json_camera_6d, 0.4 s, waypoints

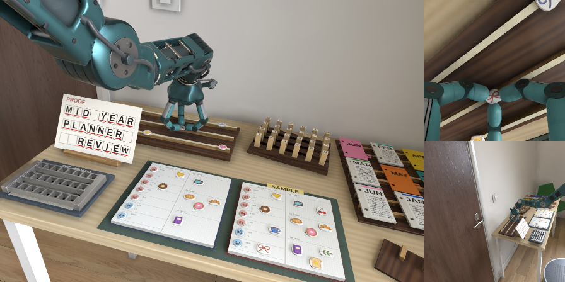R -83 -34 799, -14 84 53, 19 55 -82, 18, tips 0 -17 136, 14 8 135, -15 9 136. Base. Camera 410, 8 -85 -51
{"arm": {"position": [-0.083, -0.034, 0.799], "rotation": [0.972, 0.010, 0.236, 0.192, 0.546, -0.815], "gripper": 0.018, "thumb": [0.000, -0.017, 0.136], "index": [0.014, 0.008, 0.135], "middle": [-0.015, 0.009, 0.136]}, "base": [0.000, 0.000, 0.000]}

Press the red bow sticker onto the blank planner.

{"arm": {"position": [-0.084, -0.036, 0.797], "rotation": [0.974, -0.008, 0.225, 0.195, 0.531, -0.825], "gripper": 0.003, "thumb": [0.000, -0.014, 0.133], "index": [0.011, 0.006, 0.133], "middle": [-0.010, 0.005, 0.132]}, "base": [0.000, 0.000, 0.000]}
